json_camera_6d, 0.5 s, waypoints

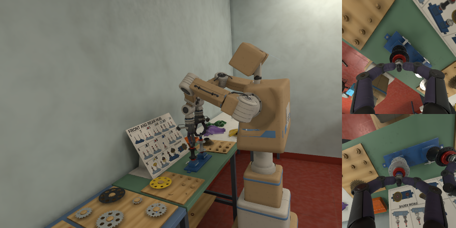R 201 149 1421, 11 97 21, -80 21 -57, 11, tips 0 -14 129, 0 14 130. L 132 198 1320, 11 97 20, -20 -18 96, 13, tips 0 15 130, 0 -14 131. Base. Camera 1426, -11 -97 -20
{"right": {"position": [0.201, 0.149, 1.421], "rotation": [0.593, 0.101, -0.799, -0.797, 0.210, -0.566], "gripper": 0.011, "thumb": [0.000, -0.014, 0.129], "index": [0.000, 0.014, 0.130]}, "left": {"position": [0.132, 0.198, 1.320], "rotation": [-0.973, 0.149, -0.174, -0.200, -0.180, 0.963], "gripper": 0.013, "thumb": [0.000, 0.015, 0.130], "index": [0.000, -0.014, 0.131]}, "base": [0.000, 0.000, 0.000]}

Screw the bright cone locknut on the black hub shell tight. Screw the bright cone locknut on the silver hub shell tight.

{"right": {"position": [0.200, 0.149, 1.423], "rotation": [-0.062, 0.216, -0.974, -0.992, 0.093, 0.084], "gripper": 0.021, "thumb": [0.000, -0.020, 0.130], "index": [0.000, 0.019, 0.130]}, "left": {"position": [0.132, 0.198, 1.321], "rotation": [-0.876, -0.005, 0.483, 0.471, -0.233, 0.851], "gripper": 0.023, "thumb": [0.000, 0.021, 0.130], "index": [0.000, -0.020, 0.131]}, "base": [0.000, 0.000, 0.000]}
